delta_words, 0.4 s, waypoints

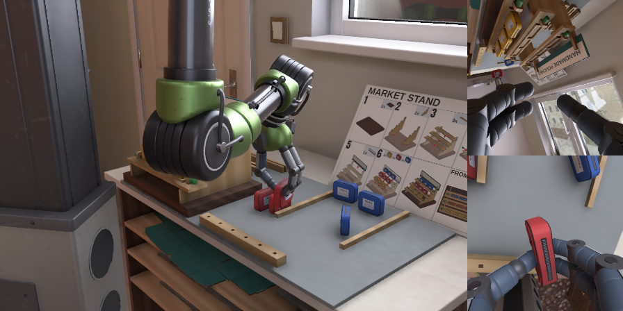R 92 426 1009, 21 97 -13, 81 -24 -54, 9, tips 0 -14 144, 12 12 146, -12 13 146. L -426 245 1409, 92 38 -10, 27 -41 87, 25, tips 0 22 146, 12 -20 147, -12 -20 147. Base. Camera 1419, -1 33 94, 100 3 0

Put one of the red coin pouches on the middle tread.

R left 106 up 48 away 140 tipaway 3 ccw 29 tipleft 1 close 2t500501500i500499500m500499500 L right 0 close 1t500500500i500500500m500500500 B500500500
